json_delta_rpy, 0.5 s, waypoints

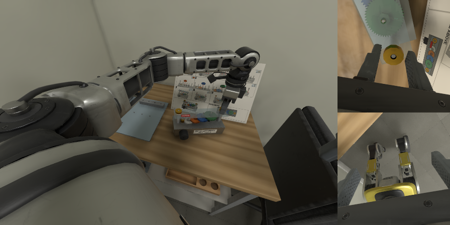R 300 -100 324, 0 0 -100, 0 -100 0, 110. L 540 156 130, 0 0 -100, 96 30 0, 38. Base. Head 45 43. Camera 99 59 459, 52 52 -68, 71 -71 0

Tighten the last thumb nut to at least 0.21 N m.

{"right": {"position": {"x": 0.0, "y": -0.1, "z": 0.0}}, "left": {"position": {"x": 0.0, "y": -0.1, "z": -0.1}, "rotation": {"roll": 0.0, "pitch": 0.0, "yaw": 0.8}, "grip": 0.17}, "head": {"pan": -0.1, "tilt": 0.0}}
